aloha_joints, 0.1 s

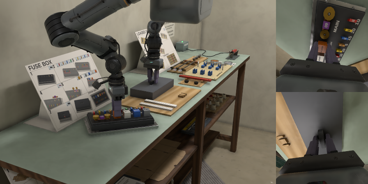R joints 68 80 -123 109 -37 -19 -151, 248 -448 70, 0 0 -100, 99 -15 0, 26. L joints 61 15 -113 106 -68 -34 36, 250 44 73, 0 0 -100, 59 -81 0, 27. Torso joints 631. Base. Camera -314 1338 649, 32 -89 -33, -94 -34 1
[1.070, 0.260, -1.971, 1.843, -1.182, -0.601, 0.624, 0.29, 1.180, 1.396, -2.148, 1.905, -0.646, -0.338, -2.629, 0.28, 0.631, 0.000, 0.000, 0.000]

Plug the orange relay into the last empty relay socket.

[1.057, 0.257, -1.981, 1.818, -1.160, -0.609, 0.602, 0.00, 1.181, 1.398, -2.147, 1.907, -0.649, -0.340, -2.629, 0.28, 0.631, 0.000, 0.000, 0.000]
